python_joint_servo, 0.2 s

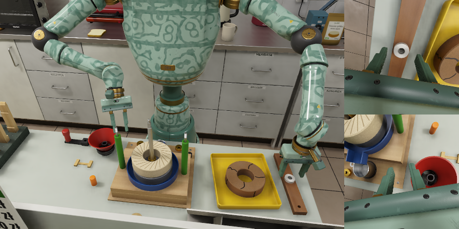R joints 52 49 -98 122 31 -72 94, 377 -151 127, 53 20 -82, 35 -94 0, 32. L joints 67 51 -109 56 114 -57 24, 452 476 52, 1 -1 -100, 7 -100 1, 60. Torso joints 466. Base. Camera 1104 135 790, -78 -10 -62, -12 99 0
right.servo_j([0.907, 0.852, -1.707, 2.130, 0.537, -1.251, 1.646])
right.gripper.move(0.032)
left.servo_j([1.172, 0.894, -1.899, 0.985, 1.993, -0.991, 0.416])
left.gripper.move(0.060)
torso.move(0.466)
base.move(0.000, 0.000, 0.000)

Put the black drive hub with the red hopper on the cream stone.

right.servo_j([0.830, 0.985, -1.733, 2.155, 0.338, -1.156, 1.712])
left.servo_j([1.178, 0.895, -1.905, 0.990, 1.985, -0.993, 0.433])
torso.move(0.464)
